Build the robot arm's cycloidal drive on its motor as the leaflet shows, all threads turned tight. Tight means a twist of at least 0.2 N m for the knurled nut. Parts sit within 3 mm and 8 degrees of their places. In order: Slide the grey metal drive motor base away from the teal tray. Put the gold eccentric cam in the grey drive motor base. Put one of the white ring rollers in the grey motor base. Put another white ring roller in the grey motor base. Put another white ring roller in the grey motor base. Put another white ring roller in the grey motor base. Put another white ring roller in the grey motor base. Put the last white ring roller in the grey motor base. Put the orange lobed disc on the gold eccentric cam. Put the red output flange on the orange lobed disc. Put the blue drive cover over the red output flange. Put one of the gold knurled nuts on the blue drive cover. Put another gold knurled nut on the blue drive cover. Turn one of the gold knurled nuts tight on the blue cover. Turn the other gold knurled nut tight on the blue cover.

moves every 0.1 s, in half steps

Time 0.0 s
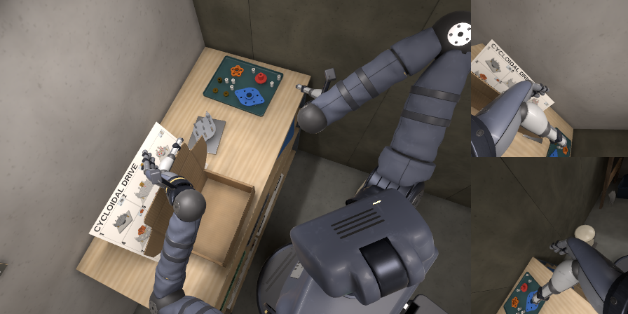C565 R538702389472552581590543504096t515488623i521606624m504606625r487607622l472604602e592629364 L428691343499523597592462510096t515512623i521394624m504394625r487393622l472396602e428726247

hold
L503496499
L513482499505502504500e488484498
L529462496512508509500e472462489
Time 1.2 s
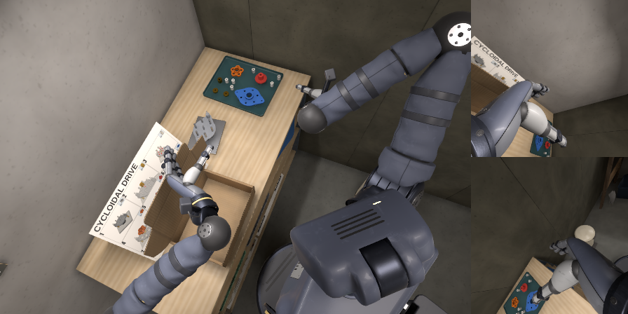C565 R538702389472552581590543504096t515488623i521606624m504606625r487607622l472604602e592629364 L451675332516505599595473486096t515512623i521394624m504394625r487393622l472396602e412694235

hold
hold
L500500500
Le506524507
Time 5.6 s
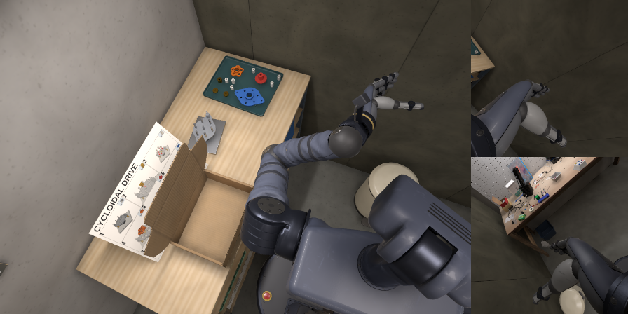C565 R671702302566552554535543417096t515488623i521606624m504606625r487607622l472604602e667630245 L588675364598505518519473406096t515512623i521394624m504394625r487393622l472396602e506734349

R499500501 B500500445
B500500450
B500500456
L497500500 B500500463
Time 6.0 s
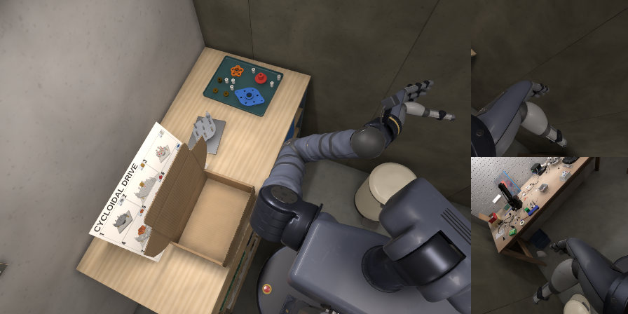C565 R677702283573552544523543412096t515488623i521606624m504606625r487607622l472604602e664630227 L604675356600505504505473404096t515512623i521394624m504394625r487393622l472396602e522734354

R499498502 B500500471
B500500478
L498500503 B500500485
R498500503 L496500502 B500500492
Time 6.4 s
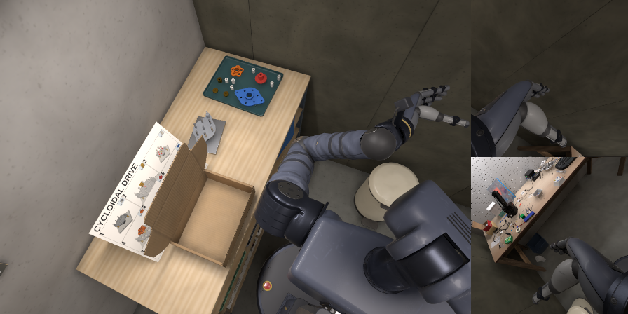C565 R679702275575552540517543411096t515488623i521606624m504606625r487607622l472604602e662630218 L610675353600505498499473404096t515512623i521394624m504394625r487393622l472396602e529734355

B505500498
B517500500
B532500500
B545500500
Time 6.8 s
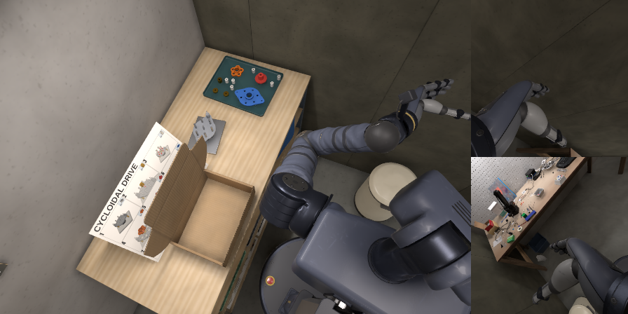C565 R683701282576552540517543411096t515488623i521606624m504606625r487607622l472604602e666629224 L614674359600505497499474404096t515512623i521394624m504394625r487393622l472396602e533734361

L510506515 B553500500
B556500500
B552500500
B543500500
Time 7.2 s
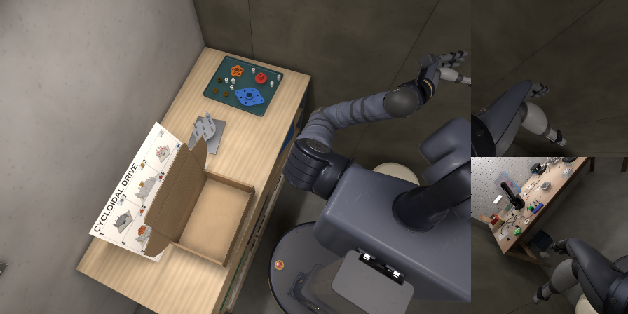C565 R698702303575553539517542411096t515488623i521606624m504606625r487607622l472604602e679629243 L629675380600506497499473404096t515512623i521394624m504394625r487393622l472396602e546734380

B530500500
B515500500
B504500502
B500500506
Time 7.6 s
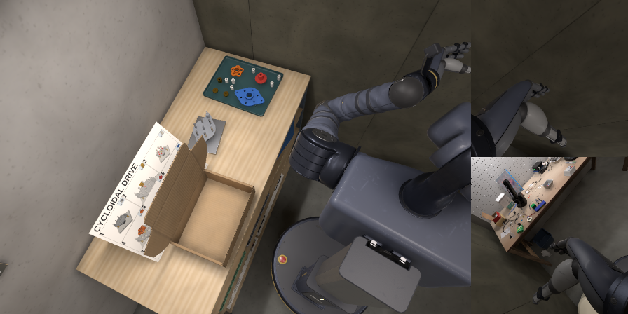C565 R701702307575552540517542411096t515488623i521606624m504606625r487607622l472604602e684629250 L632675385600506497499473404096t515512623i521394624m504394625r487393622l472396602e550734387

B500500512
B500500518
B501500523
B502500528
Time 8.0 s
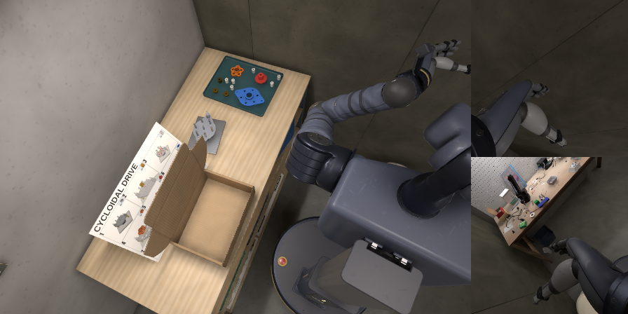C565 R699702314573552543522543412096t515488623i521606624m504606625r487607622l472604602e685629256 L627675388600505502504473404096t515512623i521394624m504394625r487393622l472396602e545734386

B502500533
B502500538
B502500542
R499500502 L499500502 B502500547
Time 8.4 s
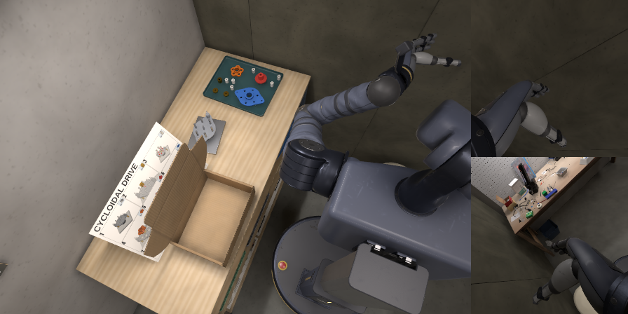C565 R695702331567552552533543416096t515488623i521606624m504606625r487607622l472604602e688629270 L613675395599505515516473405096t515512623i521394624m504394625r487393622l472396602e535734384

R499500504 B502500551
B503500555
L497500500 B503500559
B503500564
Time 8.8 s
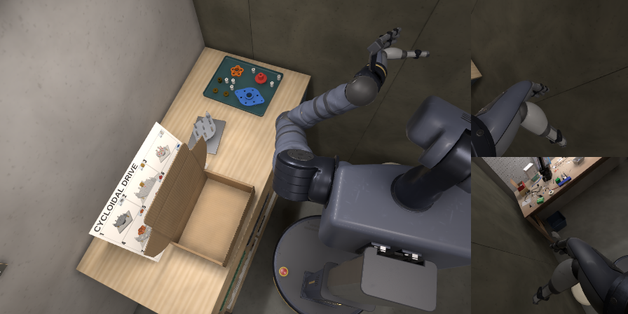C565 R685702354557552563546543422096t515488623i521606624m504606625r487607622l472604602e688629292 L594675404595505532532473409096t515512623i521394624m504394625r487393622l472396602e519734379

L497500500 B504500567
B504500570
B504500573
L500500500500498500500 B504500577
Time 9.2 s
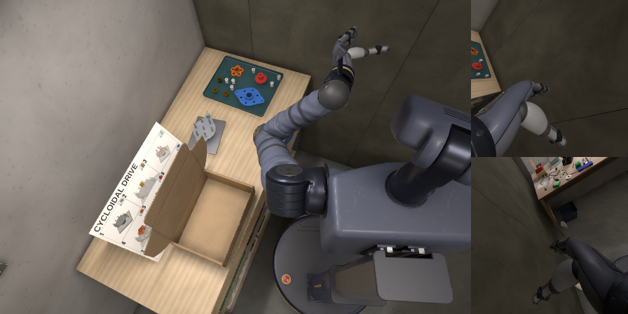C565 R667702380543552574562543434096t515488623i521606624m504606625r487607622l472604602e684629319 L567675409586505551551473418096t515512623i521394624m504394625r487393622l472396602e500734368

L499498498 B504500579
B504500581
B504500583
R498500501 L497500499 B504501584
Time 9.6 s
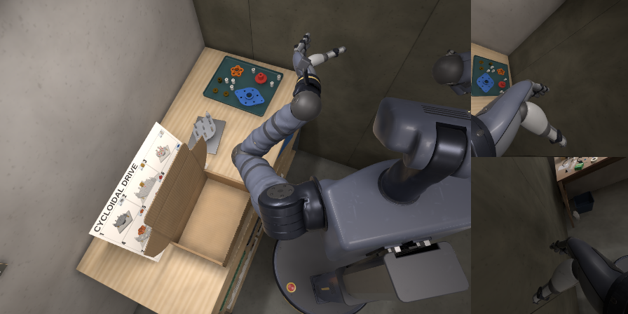C565 R645702401526552581575543449096t515488623i521606624m504606625r487607622l472604602e673629348 L541675408572505569567473431096t515512623i521394624m504394625r487393622l472396602e482734352

B505501585
B505501586
B504501587
B504501588
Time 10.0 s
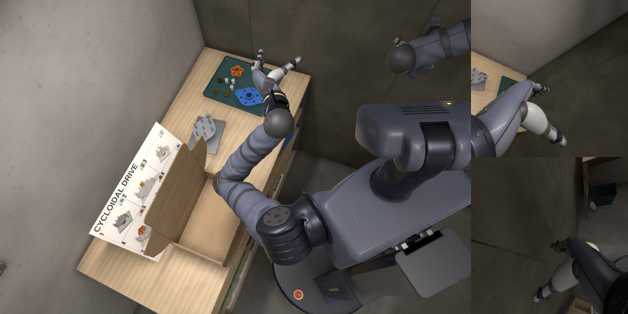C565 R612702420504552585585543469096t515488623i521606624m504606625r487607622l472604602e652629376 L510675399552506585583473451096t515512623i521394624m504394625r487393622l472396602e468734330

B505501588
B505501587
B504501585
B504501584
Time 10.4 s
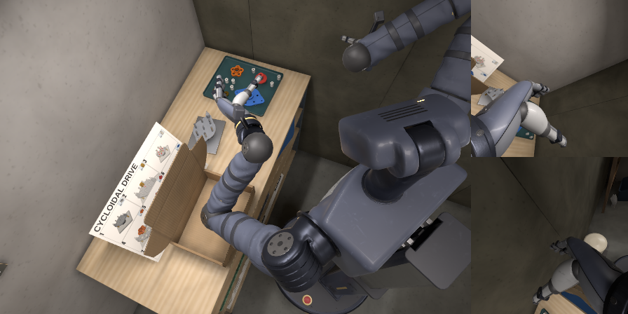C565 R571702430480552583590542496096t515488623i521606624m504606625r487607622l472604602e626629397 L479675381526506597593473477096t515512623i521394624m504394625r487393622l472396602e459734305

B504501583
B504501582
B504501579
B504501577
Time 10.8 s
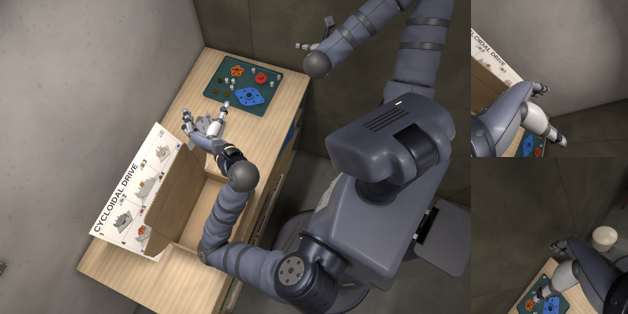C565 R540702429462552576589543515096t515488623i521606624m504606625r487607622l472604602e596629411 L461675361504505600596473497096t515512623i521394624m504394625r487393622l472396602e457734281

B504501574
L502500501 B503501571
B503501568
B503501565
